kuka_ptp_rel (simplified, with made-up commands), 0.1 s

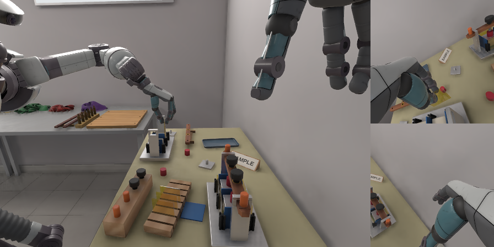R joints 23 110 19 91 105 -64 8, 679 -611 429, 0 0 -100, 100 0 0, 119, tips 21 -14 152, 30 130 154, 6 130 155. L joints 135 43 -104 125 58 -67 76, 669 42 191, 4 0 -100, -97 25 -4, 0, tips 21 -49 153, 34 -68 155, 8 -69 154. Torso joints 407. Base. Camera 446 -784 461, 35 88 -32, 93 -37 -2

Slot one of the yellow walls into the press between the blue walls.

L: PTP_REL {A1 -1.09, A2 1.85, A3 -0.35, A4 -0.25, A5 -0.29, A6 2.81, A7 -3.66}
